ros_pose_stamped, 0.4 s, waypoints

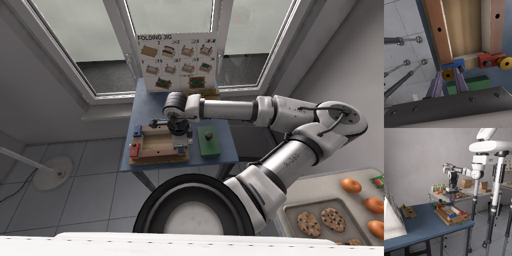R 526 53 95, 1 1 -100, 99 14 1, 27. Base. Head 1 55. Camera 242 2 621, 58 1 -82, 2 -100 0
pose: {position: {x: 0.5258, y: 0.0528, z: 0.0950}, orientation: {x: -0.657, y: -0.754, z: -0.004, w: 0.000}}
gripper: {position: 0.0272}
base: {forward: 0.0000, left: 0.0000, turn_left: 0.000}
head: {pan: 0.022, tilt: 0.958}

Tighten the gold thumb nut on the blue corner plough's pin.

pose: {position: {x: 0.5266, y: 0.0517, z: 0.0951}, orientation: {x: -0.364, y: -0.931, z: -0.004, w: -0.004}}
gripper: {position: 0.0422}
base: {forward: 0.0001, left: -0.0003, turn_left: 0.001}
